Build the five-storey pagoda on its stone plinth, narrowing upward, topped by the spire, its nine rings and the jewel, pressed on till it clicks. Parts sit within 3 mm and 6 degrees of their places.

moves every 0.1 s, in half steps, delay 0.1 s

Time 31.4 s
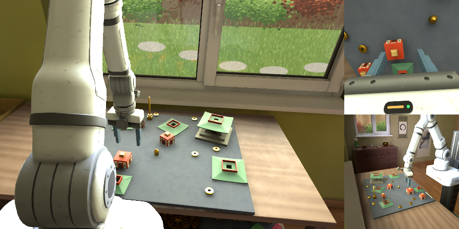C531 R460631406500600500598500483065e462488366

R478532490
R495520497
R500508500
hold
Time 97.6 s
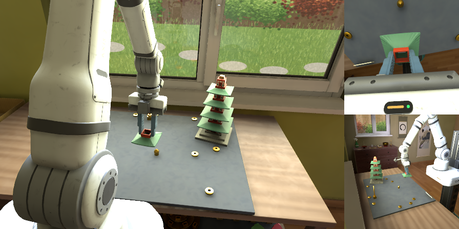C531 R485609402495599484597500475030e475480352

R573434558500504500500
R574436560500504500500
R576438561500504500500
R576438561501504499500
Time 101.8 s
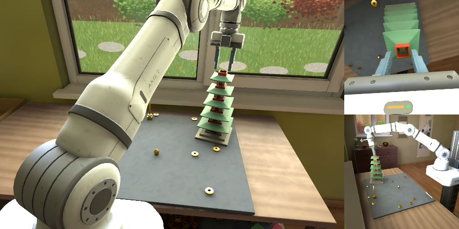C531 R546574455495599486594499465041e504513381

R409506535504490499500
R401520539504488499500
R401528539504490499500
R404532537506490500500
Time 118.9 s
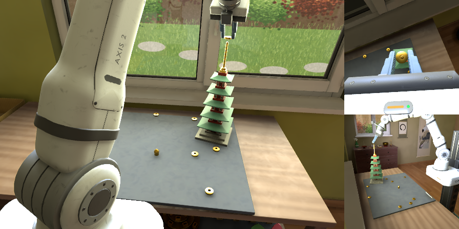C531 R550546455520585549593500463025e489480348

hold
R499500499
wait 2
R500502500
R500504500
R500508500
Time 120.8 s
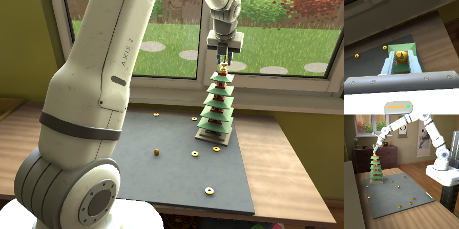C531 R550571455520585549593500463025e493484353

hold
R500500500
hold
R500500500500500500512
hold
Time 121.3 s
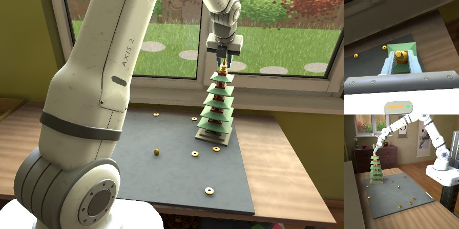C531 R550572455520585549593500463025e493484353

hold
hold
R500496497
R500482500
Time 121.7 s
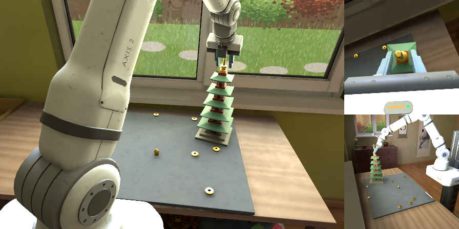C531 R550572455520585549593500463037e493484353

R500462500
R500432500
R499408499
R499398499
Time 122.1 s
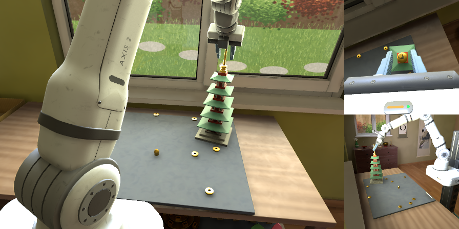C531 R550562455520585549593500463037e492483351

R493406498499502501500
R471440488497504503500
R443474478497504503500
R418510471496504501500
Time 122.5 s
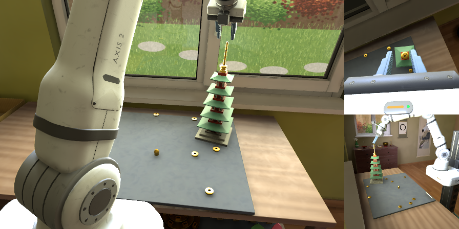C531 R544546453520586547592500461037e486478345

R407534467494506502500
R404552467494508505500
R407558467494508505500
R410562467496506504500
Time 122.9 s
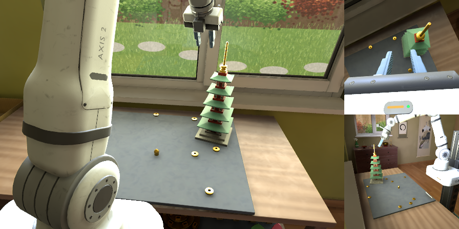C531 R527553447521588544590501457037e479475340

R413564468494506502500
R413566468493508504500
R413568468494508505500
R414568469494506505500
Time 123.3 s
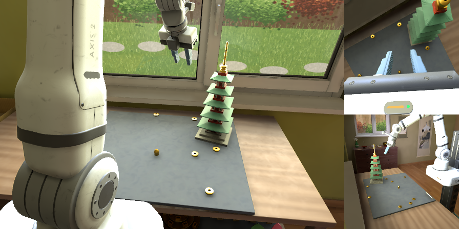C531 R506569439521590538587501451037e472473336

R416570468496506504500
R415572471496506504500
R415572471494508505500
R418572471494508505500
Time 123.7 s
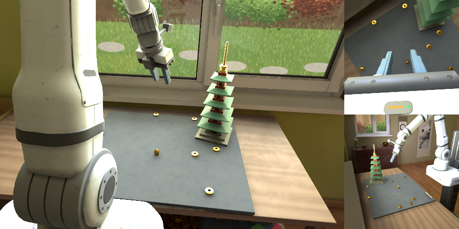C531 R488584433520592534585501447037e468473338

R418572471494508505500
R420574469494506502500
R418576471494506502500
R418576471494508505500
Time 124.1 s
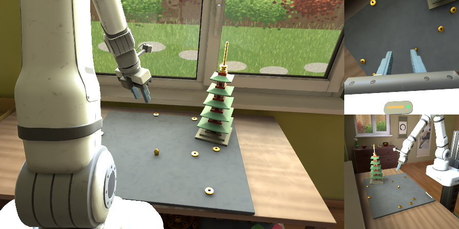C531 R473597427520593530582500443037e464475343

R420576469495508507500
R423576470494508505500
R421578471496506504500
R422580472496506504500
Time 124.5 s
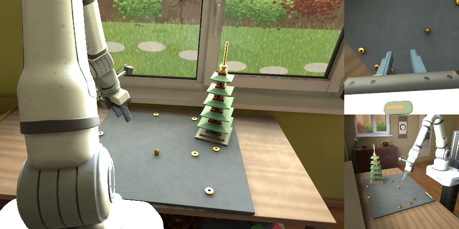C531 R454615420519595525579500438037e454481355

R425580473494508505500
R428582473494508505500
R429582474496508504500
R439578476496506504500
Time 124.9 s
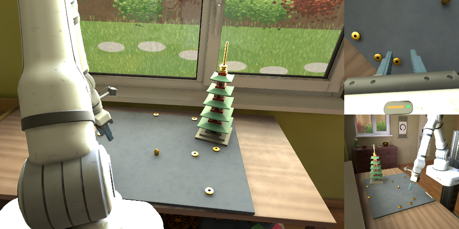C531 R441631415518596520576500435037e446488364

R453568483496504504500
R472550490497504503500
R488532495
R497516497
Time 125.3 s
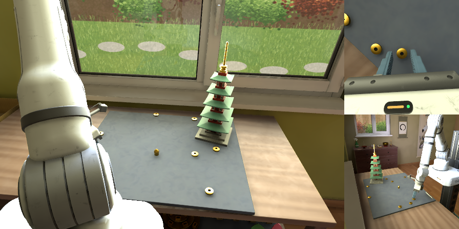C531 R432644411517597517573499432037e435498373

hold
hold
hold
hold
R500510500
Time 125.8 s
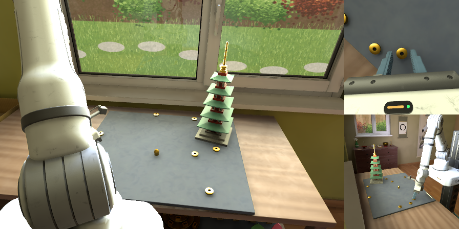C531 R432645411517597517573500432037e435499374

R500522500
R500524500499500501500
R501518501
R501510501
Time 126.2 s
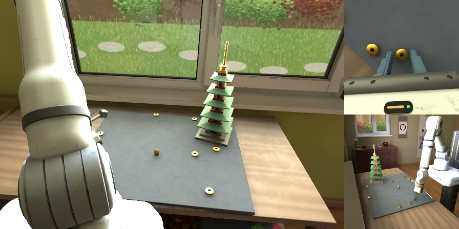C531 R432649411516597517573499432037e434502377

hold
hold
R499498499500500500485
hold
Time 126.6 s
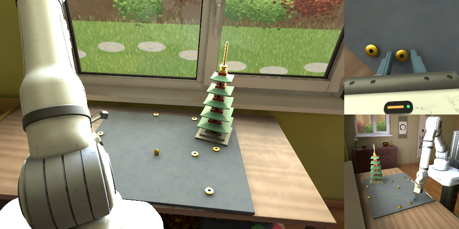C531 R432650411516597517573500432033e434503377

R500500500
hold
R500500500500500500497
R500500500
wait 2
R503484500
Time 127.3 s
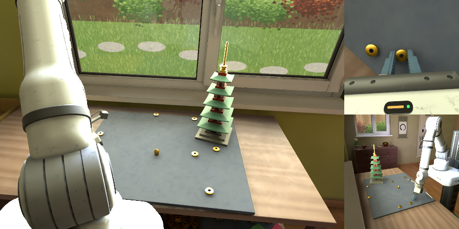C531 R432650411516597517573499432024e434503377

R507466502
R526440509
R546424516
R564418521
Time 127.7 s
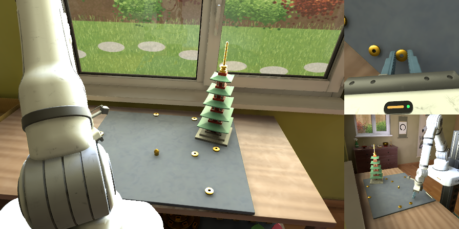C531 R436641413516597517573500432024e441494371

R571418523
R575420527
R576420529
R578422528
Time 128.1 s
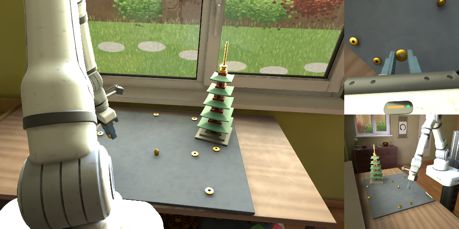C531 R450624418516597517573500432024e453484361

R578424528
R578426528
R579426529
R580426528
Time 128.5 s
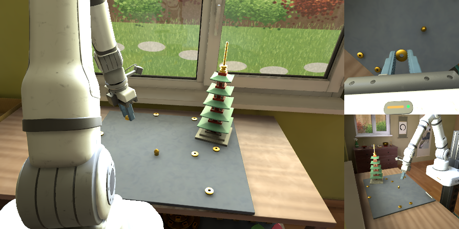C531 R465610424516597517573500432024e461480354

R582426529
R582428529
R582428529
R582428529
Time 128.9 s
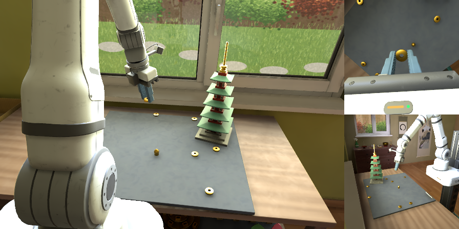C531 R484592431516597517573500432024e469477347

R582428529
R582430529
R583432531
R585432529
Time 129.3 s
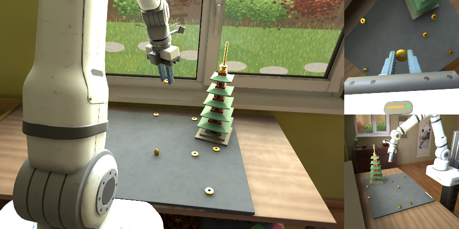C531 R499579436516597517573500432024e473476346

R585432529
R585434529
R586436531
R587436532
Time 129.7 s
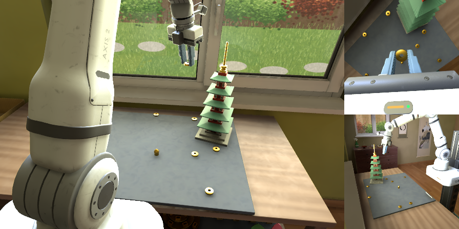C531 R519563443516597517573500432024e480479350

R587436532
R589440531
R587444530
R579458526
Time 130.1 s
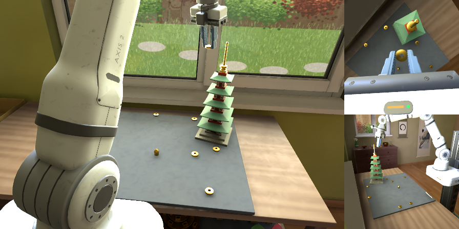C531 R535552449516597516573500432024e487483355

R564474524
R540494515
R521508508
R507510502
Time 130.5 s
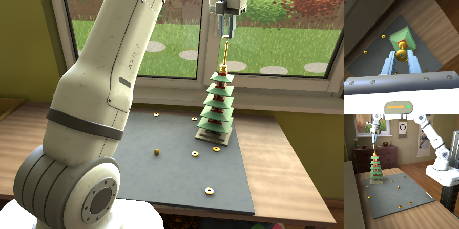C531 R549546454516597516573500432024e495490362

hold
hold
hold
hold
R499502501
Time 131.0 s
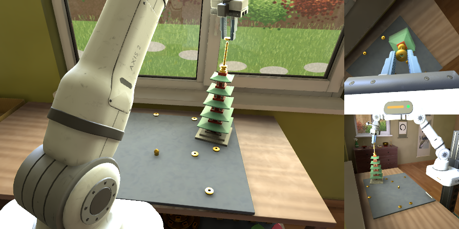C531 R550547454516597517573499432024e495491362

R497504500
R499508499
R500508500
R500508500
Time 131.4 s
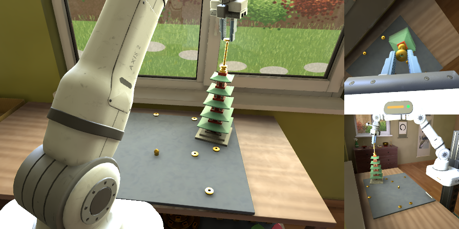C531 R550549454516597517573499432024e495491362

R500512500
R500522500
R501536499
R500556500
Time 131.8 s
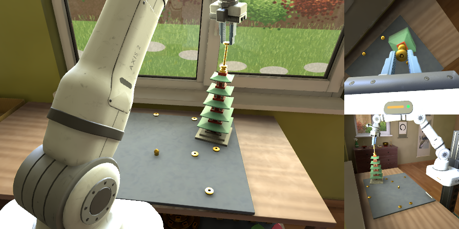C531 R550552454516597517573499432024e495491363

R500570500
R500568500
R500556500
R499538499
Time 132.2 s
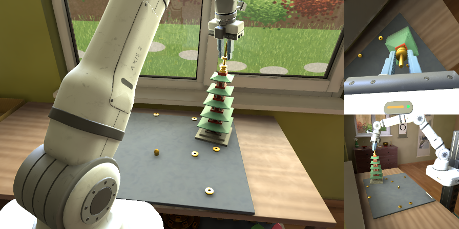C531 R550567455516597517573499432024e496492364

R499524499
hold
hold
R500500500
